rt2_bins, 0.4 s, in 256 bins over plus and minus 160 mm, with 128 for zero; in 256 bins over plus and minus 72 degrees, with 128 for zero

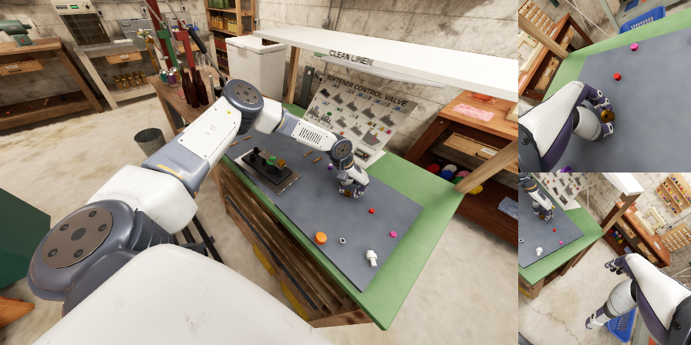R 289 -346 1195, 0 0 -100, 100 0 0, 96, tips 15 -12 123, 21 106 124, 4 106 125, -13 107 122, -28 104 102. L 628 14 869, 0 0 -100, -43 91 0, 19, tips 15 -29 124, 24 -62 126, 7 -62 125, -10 -40 65, -21 -39 59. Base. Head 37 47. Camera 114 48 1400, 54 41 -73, 60 -80 0

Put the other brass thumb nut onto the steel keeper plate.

0 128 128 128 128 128 128 0 128 128 128 128 128 128 128 128 128 128 128 128 128 128 128 127 129 138 128 128 129 248 128 125 127 128 130 127 127 130 127 128 128 126 128 128 127 128 128 128 128 128
